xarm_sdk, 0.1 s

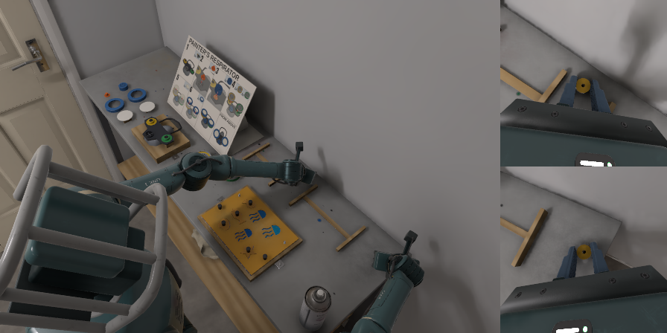R 714 -207 22, 45 36 -82, 63 -78 0, 26. L 743 189 22, 60 26 -75, 40 -92 0, 26. Base. Camera 86 -356 1049, 39 51 -77, 79 -61 0
right.set_servo_cartesian([714.5, -206.5, 22.2, -179.8, -35.2, 38.9])
right.set_gripper_position(201)
left.set_servo_cartesian([743.4, 189.1, 22.0, 179.9, -41.2, 23.7])
left.set_gripper_position(197)
base.move(0.0, 0.0, 0.0)

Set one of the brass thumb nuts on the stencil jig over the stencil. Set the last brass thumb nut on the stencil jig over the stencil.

right.set_servo_cartesian([709.6, -201.5, 38.2, -179.8, -35.2, 39.9])
right.set_gripper_position(3)
left.set_servo_cartesian([736.1, 191.0, 38.0, 179.9, -41.3, 23.7])
left.set_gripper_position(0)
